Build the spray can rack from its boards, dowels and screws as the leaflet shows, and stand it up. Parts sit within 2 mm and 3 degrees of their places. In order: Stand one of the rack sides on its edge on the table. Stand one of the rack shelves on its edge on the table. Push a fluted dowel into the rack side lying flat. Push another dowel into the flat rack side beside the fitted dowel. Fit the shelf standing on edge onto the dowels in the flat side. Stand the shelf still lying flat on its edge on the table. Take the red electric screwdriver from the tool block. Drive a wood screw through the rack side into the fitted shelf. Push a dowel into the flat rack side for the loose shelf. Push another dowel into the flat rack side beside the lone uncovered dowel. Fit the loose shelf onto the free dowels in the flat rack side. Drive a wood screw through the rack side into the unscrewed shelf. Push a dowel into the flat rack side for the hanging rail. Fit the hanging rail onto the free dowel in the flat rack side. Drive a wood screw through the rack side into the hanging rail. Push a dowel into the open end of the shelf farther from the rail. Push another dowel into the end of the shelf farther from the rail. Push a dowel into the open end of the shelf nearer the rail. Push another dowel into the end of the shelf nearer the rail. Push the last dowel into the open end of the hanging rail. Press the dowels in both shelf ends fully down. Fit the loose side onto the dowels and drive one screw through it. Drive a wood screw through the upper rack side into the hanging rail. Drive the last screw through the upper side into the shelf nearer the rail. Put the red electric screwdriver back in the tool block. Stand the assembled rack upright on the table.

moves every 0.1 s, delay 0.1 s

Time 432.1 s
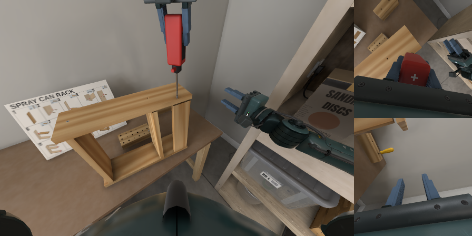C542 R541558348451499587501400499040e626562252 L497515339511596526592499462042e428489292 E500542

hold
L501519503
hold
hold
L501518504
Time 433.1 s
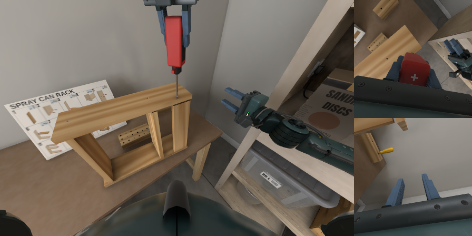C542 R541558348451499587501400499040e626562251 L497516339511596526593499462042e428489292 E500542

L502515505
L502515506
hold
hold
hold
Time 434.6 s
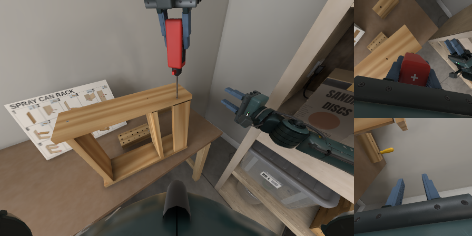C542 R541558348451499587501400499040e626562251 L497517340511596524593499462042e429490293 E500542

L501515505
hold
L501515504
hold
L501515504
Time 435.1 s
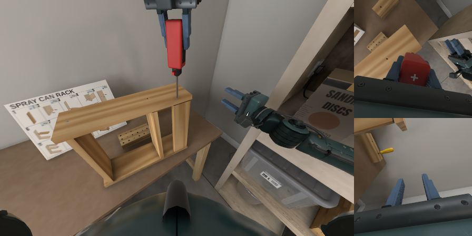C542 R541558348451499587501400499040e626562251 L497517340511596524593499462042e429490293 E500542

hold
L501516504
hold
hold
hold
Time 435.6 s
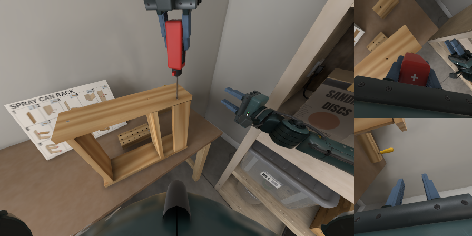C542 R541558348451499587501400499040e626562252 L497518340511596525593499463042e429490293 E500542

L501516504
L501516504
hold
L501516505
L501517504
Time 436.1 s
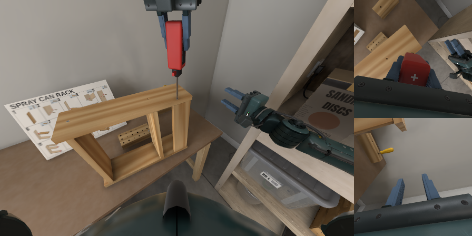C542 R541558348451499587501400499040e625562252 L497518340511596524593499463042e428490293 E500542

hold
L501517504
hold
hold
L501517504
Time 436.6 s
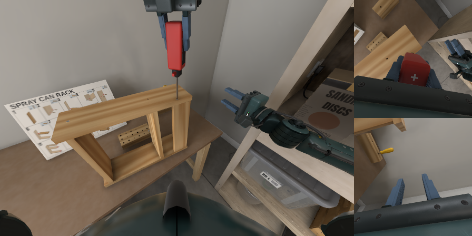C542 R541558348451499587501400499040e626562252 L497518340511596525593499463042e428490293 E500542

hold
L501518504
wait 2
L501511503499502501500
L501503502499501501500
L501493500500501500500e502494496
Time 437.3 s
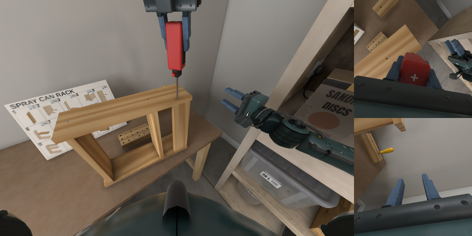C542 R541558348451499587501400499040e626562251 L497518340511596525593499464042e428490293 E500542

L500483499
L500478498
L500481498
L500490500500499500500
L500496500
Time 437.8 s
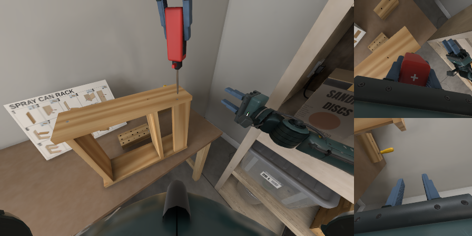C542 R541558348451499587501400500040e625562251 L497512339511596525593499463042e431487290 E500542

hold
hold
R500498500 L500497500
R500492500e500491500 L500491500e500491499
R500483500e500483500 L500482500e500482499
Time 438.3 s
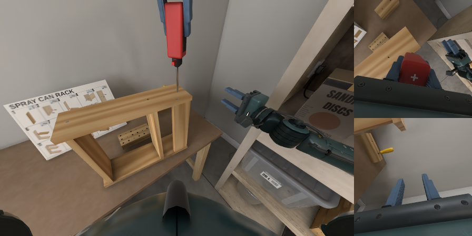C542 R541557348451499587501400500040e625562251 L497510339511596525593499463042e431487290 E500542

R500475499e500477500 L500474499e501476499
R500473499e501475501 L500472499e502476499
R500476500e500476501 L500475500e501477499
R500479500e500479500 L500478500e500478500
R500484500e499482499 L499483500e497480501
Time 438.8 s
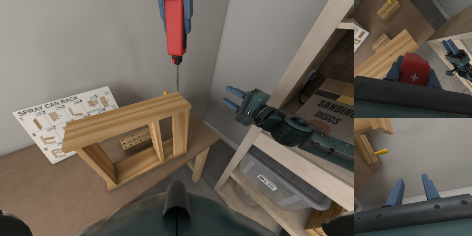C542 R541556347451499587501400500040e626562251 L497509339511596525593499463042e432487289 E500542

R500491500e499489499 Le496487502
L500498500
hold
hold
hold
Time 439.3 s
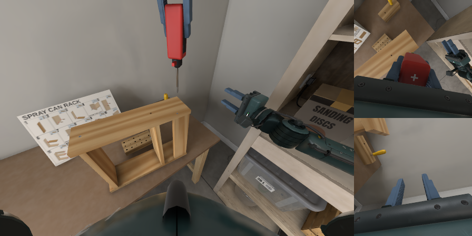C542 R541558348451499587501400500040e625562251 L497511339511596525593499463042e431487290 E500542

L492498504500494500500
L484499509500487500500
L474499516500479500500
L467498520500474500500
L463498523500471500500
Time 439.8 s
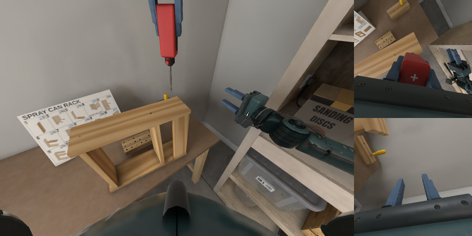C542 R541558348451499587501400500040e625562251 L489511344505596526599499484042e430487290 E500542

L463499522500470500500
L464499521500470500500
L464499521501471500500
L464499521500471500500
L464499521500470500500
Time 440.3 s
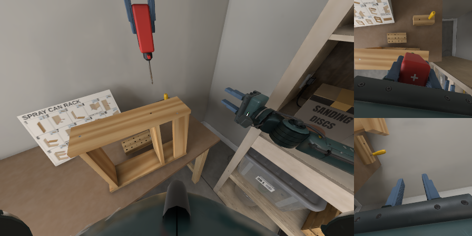C542 R541558348451499587501400500040e625562251 L470511355491596526593499537042e429488290 E500542

L467501519500470501500
L470505517500471501500
L476512513500471500500
L482519509501470500500
L489528505501470500500e500509508
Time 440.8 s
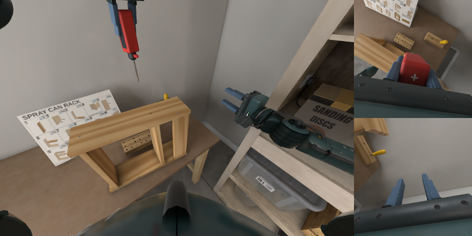C542 R541558348451499587501400500040e625562251 L455514364480596517561499579042e434491294 E500542

L495534501500471500500e498509506
L498537499500471500500
L499539498500470500500
L500540498500470500500
L500540497500471500500
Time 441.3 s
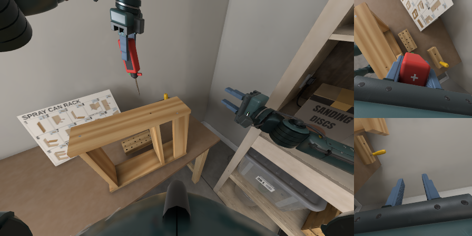C542 R541558348451499587501400500040e626562251 L452535365473596502506499600042e432499299 E500542

L500539497500471499500
L500539498500470499500
L501539498500470500500
L502539498500470500500
L502539498500470500500
